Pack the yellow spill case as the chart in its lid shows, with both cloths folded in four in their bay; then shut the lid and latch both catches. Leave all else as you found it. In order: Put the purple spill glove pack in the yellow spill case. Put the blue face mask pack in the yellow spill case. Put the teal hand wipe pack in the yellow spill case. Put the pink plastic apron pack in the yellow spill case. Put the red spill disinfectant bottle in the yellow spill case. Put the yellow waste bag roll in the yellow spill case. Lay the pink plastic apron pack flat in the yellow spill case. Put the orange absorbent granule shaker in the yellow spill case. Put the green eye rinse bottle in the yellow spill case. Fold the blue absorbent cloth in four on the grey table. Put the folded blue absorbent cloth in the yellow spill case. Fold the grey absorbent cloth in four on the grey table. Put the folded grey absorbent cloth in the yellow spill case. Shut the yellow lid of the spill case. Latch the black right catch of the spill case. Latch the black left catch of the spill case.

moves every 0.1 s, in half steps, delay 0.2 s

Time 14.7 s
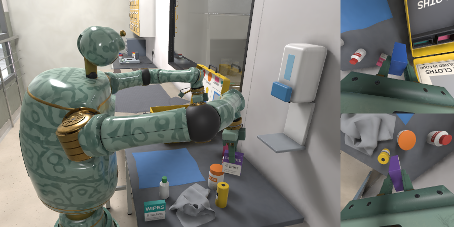C522 R559624444514599495536500593024e519560383 L544624543525597494521500598033e466583578

R473500543500532500500 L478498512500530500500
R473500543500534500500 L477498514500530500500
R473500543502534501500 L477498514500530500500
R472500545502532501500 L477500514499530502500
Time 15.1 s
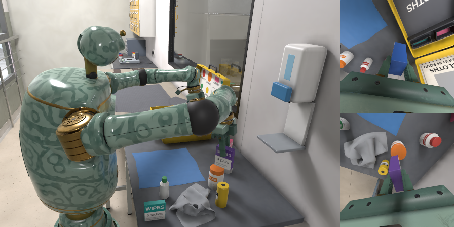C522 R553625455511599492560500580024e520560392 L539624547523597488546500589033e461584581

R475498544501532498500 L475500513499530502500
R473498543501532498500 L477498514500530500500
R473500543500532500500 L477498514500530500500
R473500543500534500500 L476500511500532500500
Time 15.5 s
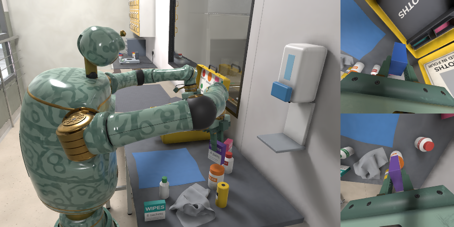C522 R548625464509599490577499564024e520561401 L534624549520597483563500578033e457585584

R475500544502534501500 L477500514500530500500
R473500543502532501500 L477498514500530500500
R472500545500532500500 L475498513500530500500
R472500545501532498500 L475498513499530502500
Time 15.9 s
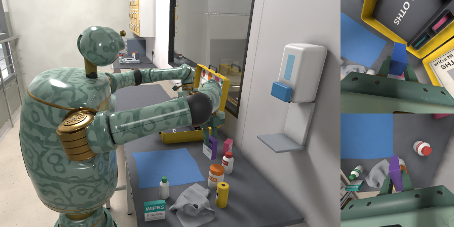C522 R542625474506599488592500540024e519562411 L529624553515597479581500559033e453585586

R472500545501532498500 L475498513499530502500
R473498543500532500500 L477500514500530500500
R473498543502534501500 L477500514500530500500
R477500540503530499500 L479498513500526500500
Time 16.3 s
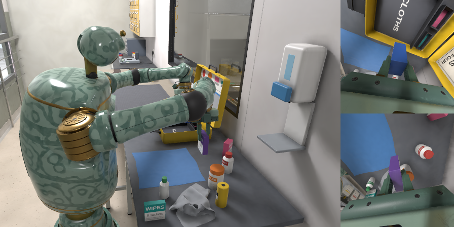C522 R536625484503599486599499516024e516563420 L523624556510596476592500539033e450585587

R481500531501524498500 L483498510500522500500
R486500522500516500500 L486498507500516500500
R492500514500510500500 L492498503500508500500
R495498507 L496500500500504500500
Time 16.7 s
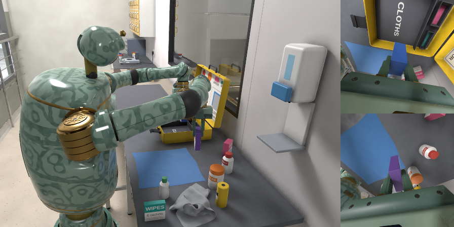C522 R532625491500599486600499497024e513565429 L520624558506596474598500522033e447586588

L498500499
hold
hold
B500501501
B501506503
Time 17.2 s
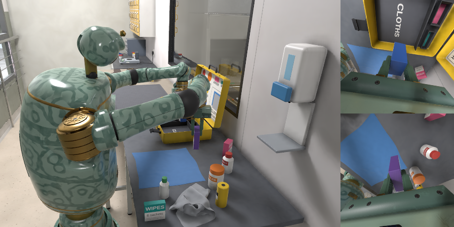C522 R531625493500599486600499493024e512565431 L519624559505596474598500518033e447586588

B501513506
B501520510
B502527513
B503533516
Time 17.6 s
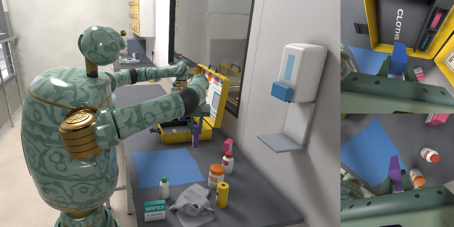C522 R530625498500599486600499494024e512565435 L517624564505597474598500519033e445586591

R500500500 B503539519
B503544521
B503548524
B503552526
